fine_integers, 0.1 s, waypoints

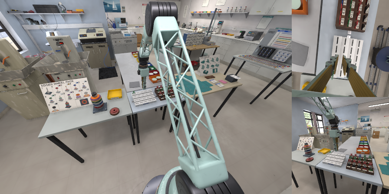R 932 -100 150, 0 -1 -100, -100 0 0, 18. Camera 60 182 786, 72 -25 -65, -33 -94 0
93196,-10008,15002,22100,-22199,93,1800

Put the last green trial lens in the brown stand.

93856,-7111,14977,22179,-22298,-64,1800
